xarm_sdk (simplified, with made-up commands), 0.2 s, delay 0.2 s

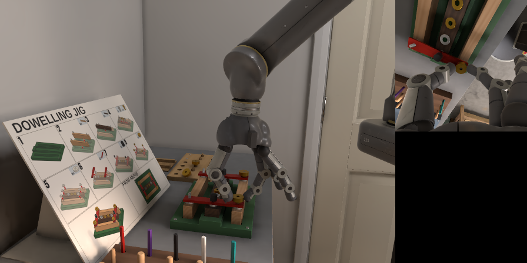R 514 19 947, 3 -1 -100, -100 2 -3, 22, tips 0 -24 176, 30 111 167, 0 22 178, -30 110 167. Base. Camera 743 673 1243, -20 -95 -23, -98 20 2
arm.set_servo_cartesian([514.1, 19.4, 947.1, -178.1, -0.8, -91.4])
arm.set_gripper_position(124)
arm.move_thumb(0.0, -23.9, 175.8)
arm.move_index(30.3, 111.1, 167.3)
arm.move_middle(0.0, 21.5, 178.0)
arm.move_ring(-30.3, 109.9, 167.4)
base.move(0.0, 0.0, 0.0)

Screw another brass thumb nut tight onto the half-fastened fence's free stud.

arm.set_servo_cartesian([513.4, 19.6, 946.8, -178.9, -1.7, -58.7])
arm.set_gripper_position(155)
arm.move_thumb(0.0, -27.3, 175.9)
arm.move_index(30.3, 110.8, 167.5)
arm.move_middle(0.0, 25.1, 178.1)
arm.move_ring(-30.3, 110.0, 167.3)
